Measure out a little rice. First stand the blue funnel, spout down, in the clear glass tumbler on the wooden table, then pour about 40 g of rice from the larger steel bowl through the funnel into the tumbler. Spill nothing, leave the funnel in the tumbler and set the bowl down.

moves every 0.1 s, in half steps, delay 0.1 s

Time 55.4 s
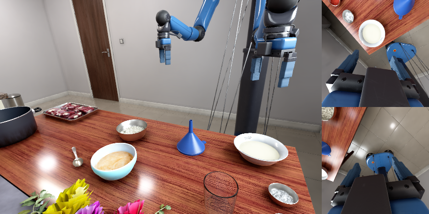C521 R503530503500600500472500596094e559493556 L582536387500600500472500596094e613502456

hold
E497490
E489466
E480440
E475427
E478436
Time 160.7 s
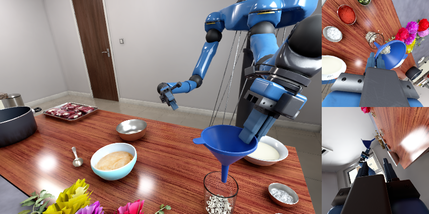C521 R510572447521506402536593513046e557573556 L543558335457590496410457488009e595528407

L494534492
R502500499
L502494503
R501498504
hold
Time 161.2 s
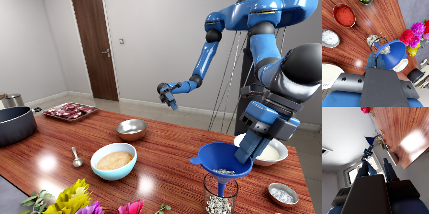C521 R510572446521506402536592513046e557573556 L541566333457590496410457488008e595530408

hold
hold
R500498500
hold
L502496499
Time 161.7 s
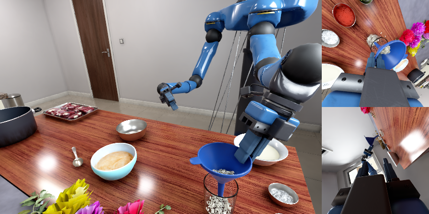C521 R510572446521506402536592513046e557573556 L541566333457590496410457488008e595530408

L502496499
hold
hold
L507426510
L512374516502500499500
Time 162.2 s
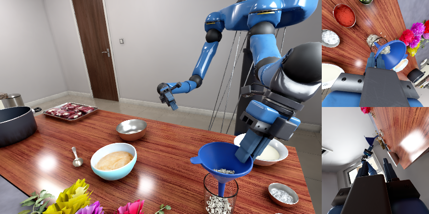C521 R509572446521506402536592513046e557573556 L542564334458591497410458488008e595530408

L500466503
L484600484
L478602479500500500500
L484454492
L500392510
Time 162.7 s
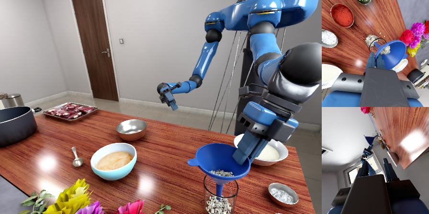C521 R509573446521506402536592513046e557573556 L539565332458591497410458487009e594526407

R503494508 L526518516
L536598509
R499502496 L520482491
L496404488
R501498502 L476522512
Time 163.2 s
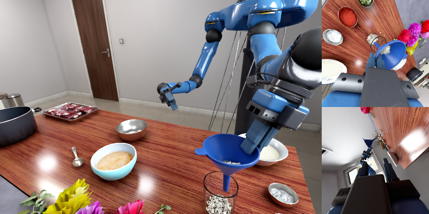C521 R510572445521506402536592514046e557573556 L543553332458591496410458488009e595523406

L471598528
R498502501 L488478518
L508396501
R503496500 L516506484
L512616472
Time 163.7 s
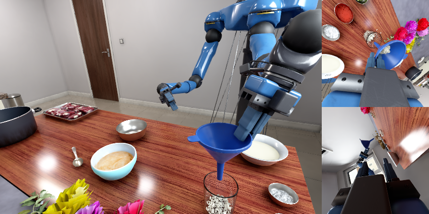C521 R509572446521506402536592513046e557573556 L541553334458591496410458488009e594526407

R500502500 L498520477
R499502496 L490388492
L500454517
R502496506 L515604536
L517576525
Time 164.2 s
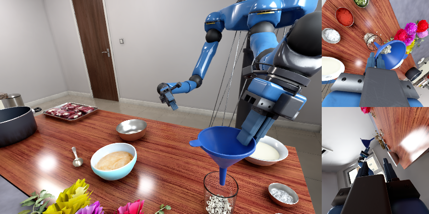C521 R510572446521506402536592513046e557573556 L541558334458591496410458488009e594522406

R499502496 L514416500
L498418487
R501496504 L473572490
L469576497
R498502497 L485426506
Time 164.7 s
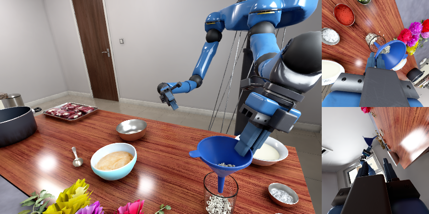C521 R510572446521506402536593513046e557573556 L540565334458591497410458487009e594527407

L510424503
R503496505 L535578497
L531580488
R500502497 L507428483
L488424501
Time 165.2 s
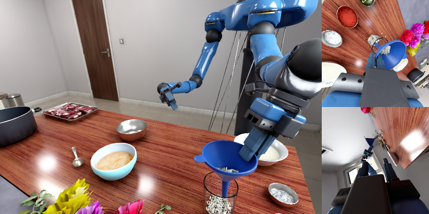C521 R510572446521506402536592514046e557573557 L543556331458591496410458488009e596523406

R500498503 L481576533
R500498503 L490580534
R499500498 L505428514
L510406493
R502496503 L502534482
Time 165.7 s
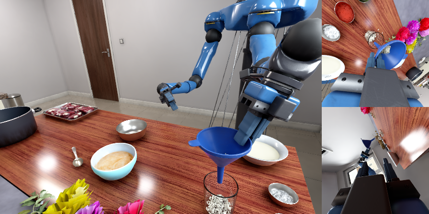C521 R509572445521506402536592513046e557573556 L541552335458591495410458488009e594529408

L492628471
R499502498 L488534479
L489386498
R501498502 L507436517
L531594527
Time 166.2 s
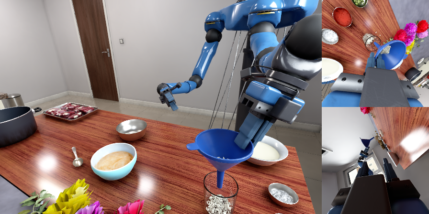C521 R509572446521506402536592513046e557573556 L540553332458591496410458488009e594523406

L530572511
R499502496 L512414489
L489432491
R501496504 L468586510
L470568516
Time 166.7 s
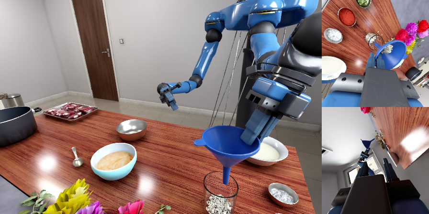C521 R510572446521506402536593513046e557573556 L541562334458591496410458488009e594528408

R498502497 L492414510
L514434495
R504496502 L525588480
L516570477
R499502498 L497416482
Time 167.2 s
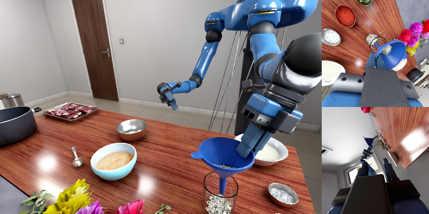C521 R510572446521506402536592513046e557573557 L542564332458591497410458487009e595526407

L492422506
R501496504 L501568536
L506608537
R500502497 L511468512
L509392491
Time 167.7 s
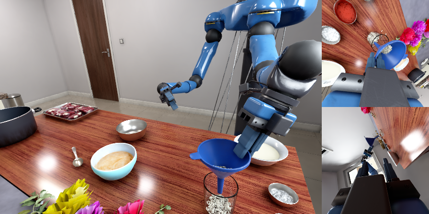C521 R509572446521506402536592513046e557573557 L542560335458591496410458488009e595531409

R502496503 L494498485
L476620483
R497502500 L476544490
L490394502
R503498500 L514444510
